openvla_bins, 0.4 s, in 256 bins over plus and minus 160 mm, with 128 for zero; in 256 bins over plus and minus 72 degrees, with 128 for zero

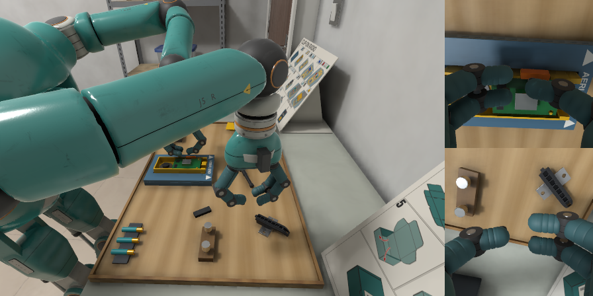R 50 96 431, 2 84 54, 96 -16 23, 15, tips 0 -17 129, 12 16 130, -12 16 130. L -107 17 682, 2 84 54, 100 0 -4, 10, tips 0 14 129, 12 -13 131, -12 -13 131. Base. Camera 430, -2 -84 -54

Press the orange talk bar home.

128 128 128 128 128 128 30 128 128 128 128 128 128 128 128 128 128 135 132 128 128 128 37 128 128 128 128 128 128 128 128 128 128 128 128
